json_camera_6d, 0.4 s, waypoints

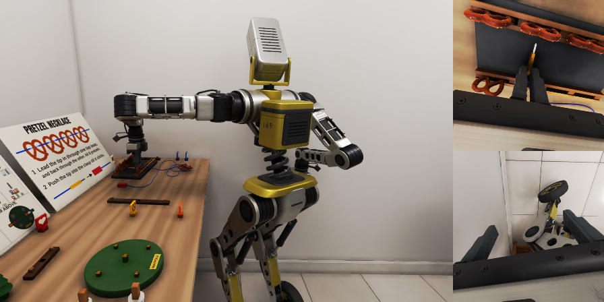R 378 214 1302, -2 96 28, 27 27 -92, 110. L -411 70 1153, -4 96 27, 5 -27 96, 7. Base. Camera 1208, 4 -96 -27
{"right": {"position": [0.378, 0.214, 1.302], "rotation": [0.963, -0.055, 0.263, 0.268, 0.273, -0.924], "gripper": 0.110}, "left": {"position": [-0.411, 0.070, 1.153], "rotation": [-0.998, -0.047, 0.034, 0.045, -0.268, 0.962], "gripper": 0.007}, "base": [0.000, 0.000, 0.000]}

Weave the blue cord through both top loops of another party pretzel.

{"right": {"position": [0.378, 0.214, 1.302], "rotation": [0.963, -0.055, 0.263, 0.268, 0.273, -0.924], "gripper": 0.110}, "left": {"position": [-0.371, 0.052, 1.150], "rotation": [-0.998, -0.047, 0.034, 0.045, -0.268, 0.962], "gripper": 0.000}, "base": [0.000, 0.000, 0.000]}
